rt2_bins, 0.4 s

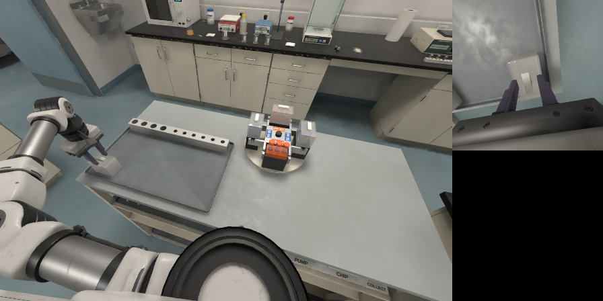R 600 534 81, 0 0 -100, -98 20 0, 36. Base. Head 6 50. Camera 246 8 608, 64 7 -77, 11 -99 0

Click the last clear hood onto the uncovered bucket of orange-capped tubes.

0 128 128 128 128 128 128 255 128 128 128 128 128
